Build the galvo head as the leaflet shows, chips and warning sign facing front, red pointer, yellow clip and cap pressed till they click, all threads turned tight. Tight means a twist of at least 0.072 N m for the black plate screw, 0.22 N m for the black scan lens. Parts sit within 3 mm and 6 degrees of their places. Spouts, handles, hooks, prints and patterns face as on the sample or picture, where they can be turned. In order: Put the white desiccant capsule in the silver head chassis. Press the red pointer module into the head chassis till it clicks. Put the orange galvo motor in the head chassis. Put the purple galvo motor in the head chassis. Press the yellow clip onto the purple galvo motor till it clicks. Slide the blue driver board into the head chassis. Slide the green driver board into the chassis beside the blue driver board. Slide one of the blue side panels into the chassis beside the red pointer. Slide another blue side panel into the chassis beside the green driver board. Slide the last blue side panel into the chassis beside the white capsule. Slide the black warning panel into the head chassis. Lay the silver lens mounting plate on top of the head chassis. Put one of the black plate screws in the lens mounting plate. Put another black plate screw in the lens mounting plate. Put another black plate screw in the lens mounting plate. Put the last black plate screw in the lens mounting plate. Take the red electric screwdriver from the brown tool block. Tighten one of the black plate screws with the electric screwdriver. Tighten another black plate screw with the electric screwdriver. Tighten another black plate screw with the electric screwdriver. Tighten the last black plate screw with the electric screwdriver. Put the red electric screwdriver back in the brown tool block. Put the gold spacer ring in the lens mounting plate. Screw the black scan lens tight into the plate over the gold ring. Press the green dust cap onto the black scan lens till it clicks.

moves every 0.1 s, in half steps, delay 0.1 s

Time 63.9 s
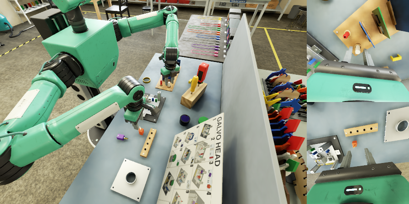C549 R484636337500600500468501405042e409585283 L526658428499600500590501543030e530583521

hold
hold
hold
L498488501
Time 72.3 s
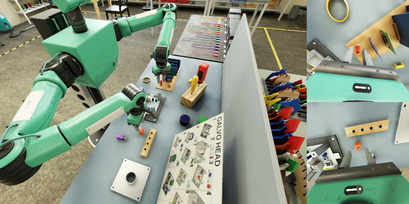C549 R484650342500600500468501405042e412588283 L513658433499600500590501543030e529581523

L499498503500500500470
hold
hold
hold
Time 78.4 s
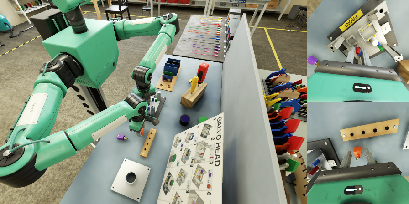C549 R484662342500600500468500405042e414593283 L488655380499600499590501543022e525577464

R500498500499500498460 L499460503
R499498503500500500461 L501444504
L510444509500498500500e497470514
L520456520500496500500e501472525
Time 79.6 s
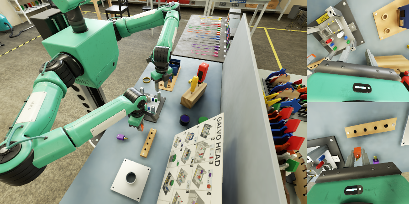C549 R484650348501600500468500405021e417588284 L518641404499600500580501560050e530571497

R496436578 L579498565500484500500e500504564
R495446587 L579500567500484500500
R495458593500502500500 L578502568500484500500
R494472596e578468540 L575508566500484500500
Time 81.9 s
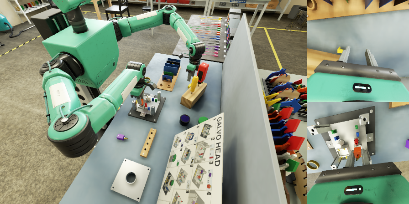C549 R483651383501600500467500406021e447583298 L565658442499600500557501582050e528584526

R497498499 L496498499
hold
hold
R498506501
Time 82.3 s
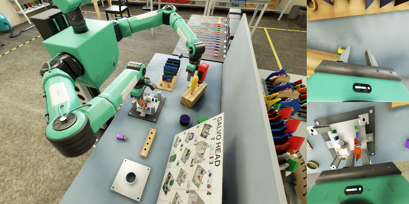C549 R483651383501600500467500406021e447583298 L564658442499600500557501582050e528584526

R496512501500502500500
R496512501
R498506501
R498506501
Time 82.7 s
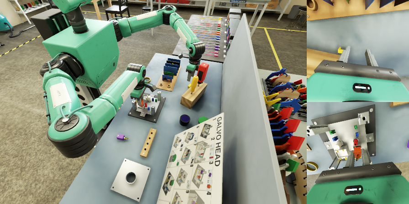C549 R482653383500600500466500406021e447585298 L564658442499600500557501582050e528584526

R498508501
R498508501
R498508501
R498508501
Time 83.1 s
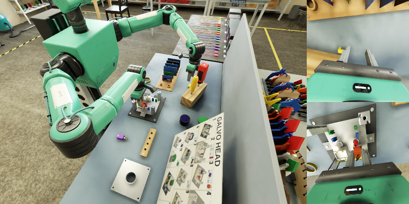C549 R482655383500600500466500406021e448586298 L564658442499600500557501582050e528584526

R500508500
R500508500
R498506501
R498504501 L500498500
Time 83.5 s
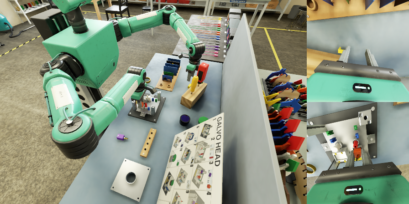C549 R482657383501600500466500406021e448587298 L564658442499600500557501582050e528584526

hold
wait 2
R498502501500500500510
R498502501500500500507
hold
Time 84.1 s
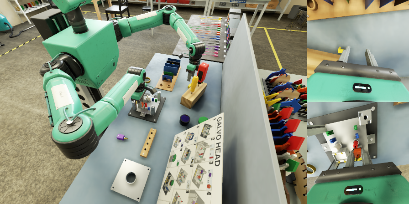C549 R482658383501600500466500406031e448587298 L564658442499600500557501582050e528584526

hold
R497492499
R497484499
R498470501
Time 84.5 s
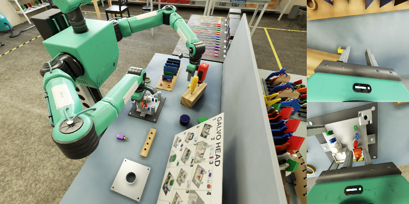C549 R482657383501600500466500406030e448587298 L564658442499600500557501582050e528584526

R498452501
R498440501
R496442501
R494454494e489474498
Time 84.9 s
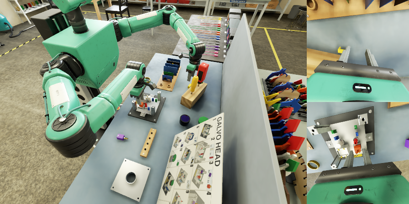C549 R482646383501600500466500406028e446581298 L564658442499600500557501582050e528584526

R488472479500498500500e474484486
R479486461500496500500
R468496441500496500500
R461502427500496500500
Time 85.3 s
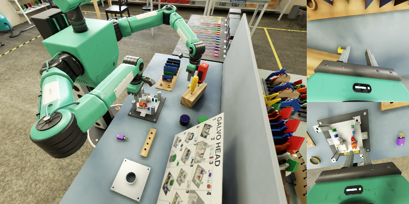C549 R479641377501600500468500405028e436580292 L565658442499600500557501582050e529583526

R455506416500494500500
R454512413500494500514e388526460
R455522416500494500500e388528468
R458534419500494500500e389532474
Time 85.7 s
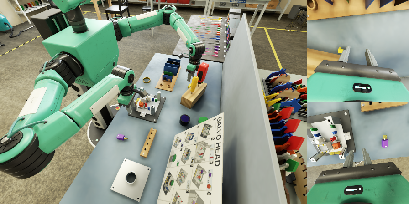C549 R470643358501600500472501404042e411586283 L564658441499600500557501582050e528584526

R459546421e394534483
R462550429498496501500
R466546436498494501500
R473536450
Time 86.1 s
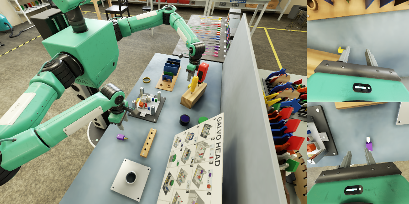C549 R460655340501600500476500403042e389593281 L564658441499600500557501582050e529583526

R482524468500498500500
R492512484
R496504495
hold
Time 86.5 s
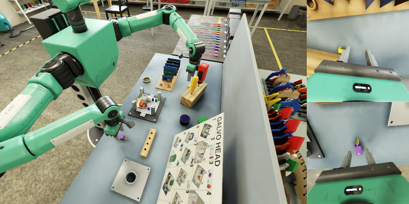C549 R458659335501600500477501403042e383595281 L564658441499600500557501582050e529583526

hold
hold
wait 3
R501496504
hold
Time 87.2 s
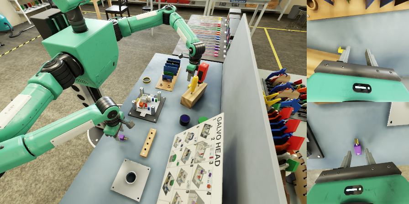C549 R458658335500600500477500403042e383595281 L564658441499600500557501582050e529583526

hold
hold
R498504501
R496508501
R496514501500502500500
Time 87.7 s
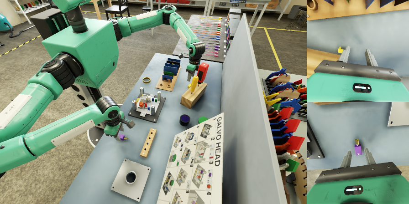C549 R458659335500600500477500403042e383595281 L564658441499600500557501582050e529583526

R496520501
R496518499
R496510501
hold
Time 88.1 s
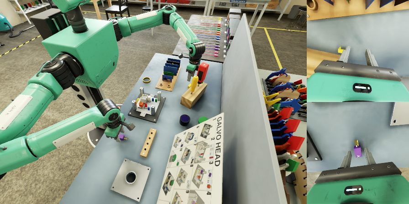C549 R458663335500600500476500403042e383596281 L564658441499600500557501582050e529583526

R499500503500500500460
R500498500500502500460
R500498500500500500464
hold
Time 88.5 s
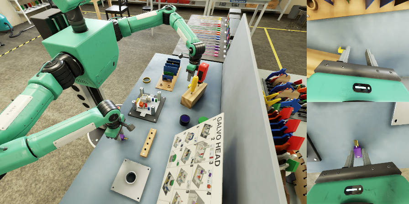C549 R458663335500600501476501403021e383596281 L564658441499600500557501582050e529583526

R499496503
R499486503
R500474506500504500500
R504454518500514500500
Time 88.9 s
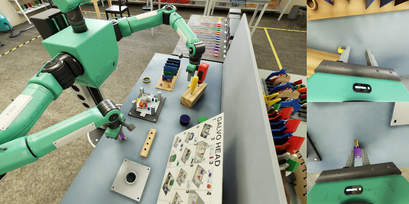C549 R458661335500600501475501403021e383595281 L564658441499600500557501582050e529583526

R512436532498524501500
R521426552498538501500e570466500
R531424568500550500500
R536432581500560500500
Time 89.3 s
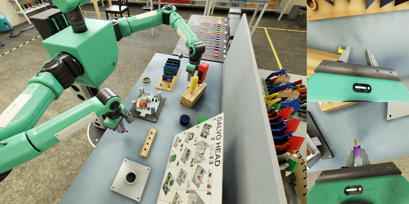C549 R462648343500600500454500411021e396589281 L564658441499600500557501582050e529584526

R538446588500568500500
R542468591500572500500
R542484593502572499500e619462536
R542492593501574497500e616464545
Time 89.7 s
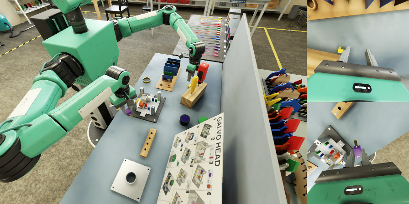C549 R471639362500600499417499444021e423580287 L565658441499600500557501582050e529584526

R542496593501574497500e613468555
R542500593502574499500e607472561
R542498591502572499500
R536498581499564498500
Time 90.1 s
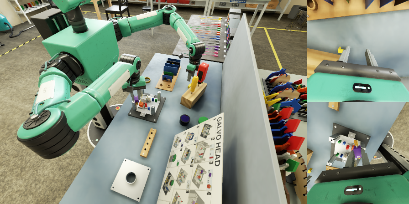C549 R482638385500600500400500503021e447573300 L565659442499600500557501582050e529584526

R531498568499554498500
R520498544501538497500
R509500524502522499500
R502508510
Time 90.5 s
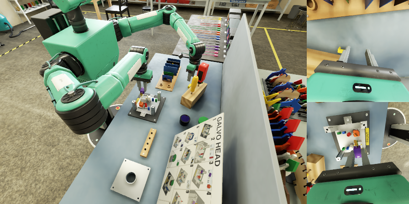C549 R487638395500600500405500531021e457571309 L565658442499600500557501582050e529584526

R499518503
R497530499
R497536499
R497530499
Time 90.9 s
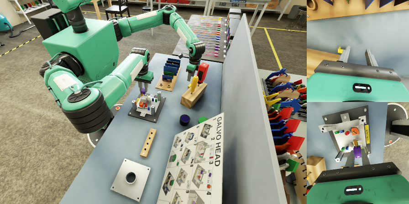C549 R487643396500600500406500533021e459574310 L565658442499600500557501582050e528584526

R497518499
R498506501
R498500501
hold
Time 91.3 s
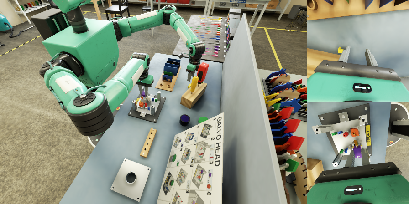C549 R487647396500600500406500533021e459576310 L565658442499600500557501582050e529584526

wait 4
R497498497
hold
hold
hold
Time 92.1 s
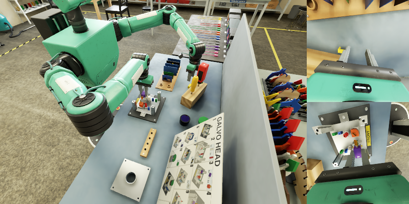C549 R487647396500600500406500533021e459576309 L565658442499600500557501582050e529584526

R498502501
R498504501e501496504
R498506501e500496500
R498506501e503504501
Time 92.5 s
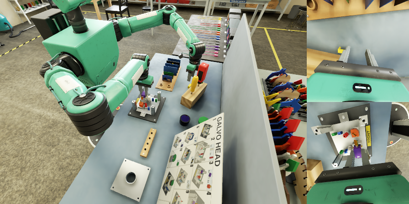C549 R487648396500600500406500533021e459575310 L565658442499600500557501582050e529584526

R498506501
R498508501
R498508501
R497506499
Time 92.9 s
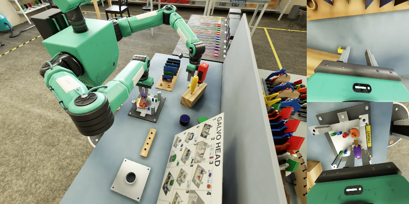C549 R487650396500600500406500533021e460576310 L565658442499600500557501582050e529584526

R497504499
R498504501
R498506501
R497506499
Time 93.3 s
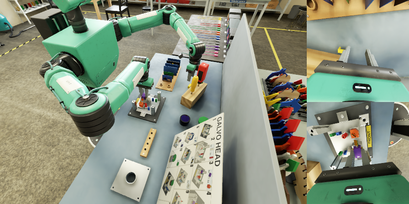C549 R487652396500600500406500533021e460577310 L565658442499600500557501582050e529583526

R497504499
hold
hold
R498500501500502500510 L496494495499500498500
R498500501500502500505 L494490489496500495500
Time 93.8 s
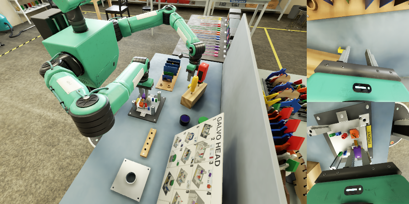C549 R487652396500600500406500533024e460578310 L564658441499600499557501582050e529583526

L493488481493502492500
L493490475491502488500
R497490499 L490488465489502483500
R497478499 L488488460487502481500
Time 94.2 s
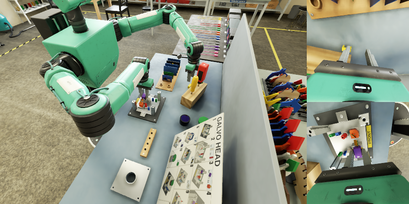C549 R487652396500600500406500534026e460577310 L563656436508599493558501581050e528582527

R496460495 L488498462488502483500
R495450487 L489508470489502487500
R495456468 L493510479492500490500
R494472447 L496508489495500493500
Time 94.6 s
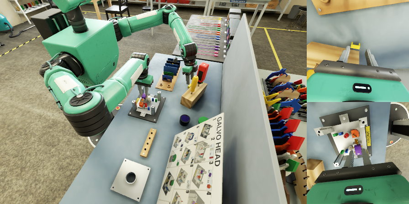C549 R486644394500600500406500534026e455573306 L561657429518597486559501581050e529583526

R491488422
R489496404e417514441
R489500398e409514442 L497498499
R489500398500498500540e406518447
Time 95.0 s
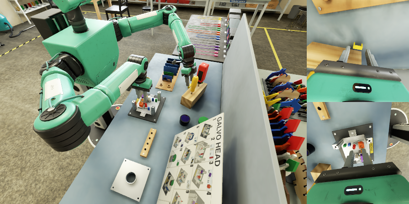C549 R485641376500600500406500534026e437576294 L561658428520597484559501581050e529584526

R488500396500498500540e407524455
R490500395500500500540e407522461
R490500395498500501523
R490498397
